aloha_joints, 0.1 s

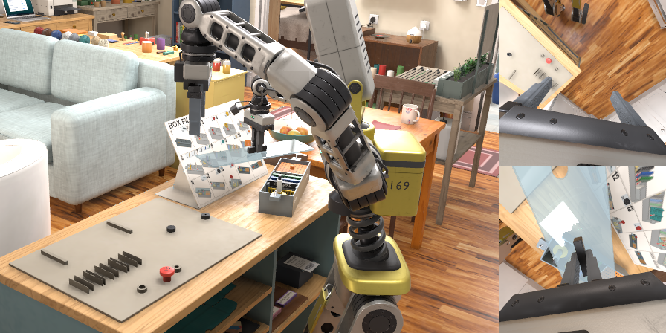R joints 115 112 -103 111 -95 103 -33, 251 -525 194, 0 0 -100, 54 -84 0, 14. L joints 154 36 -122 78 -45 111 -144, 392 242 511, 0 0 -100, 0 100 0, 110. Torso joints 449. Base. Camera 303 1457 878, -1 -94 -35, -100 0 5
[2.683, 0.633, -2.125, 1.358, -0.784, 1.945, -2.521, 1.00, 2.014, 1.949, -1.799, 1.944, -1.653, 1.798, -0.568, 0.12, 0.449, 0.000, 0.000, 0.000]

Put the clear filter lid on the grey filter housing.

[2.682, 0.636, -2.126, 1.363, -0.785, 1.942, -2.521, 1.00, 1.860, 2.047, -1.674, 1.942, -1.637, 1.760, -0.948, 0.00, 0.450, 0.000, 0.000, 0.000]
